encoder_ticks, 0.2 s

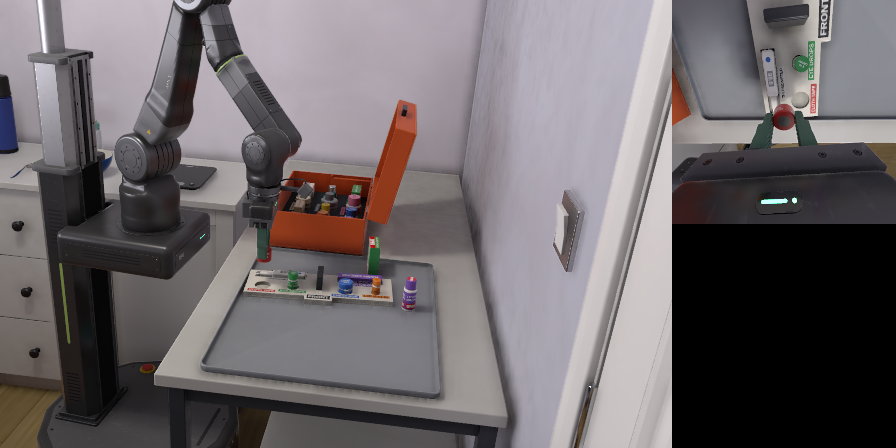R joints 18 31 105 1 44 -29, 414 -182 916, 0 1 -100, 18 -98 -1, 30. Torso joints 457. Camera 800 -1412 1511, -17 91 -38, 98 21 6
2252,2397,3243,2055,2552,1723,30,457

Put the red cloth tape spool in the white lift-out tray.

2286,2432,3216,2050,2542,1693,27,457
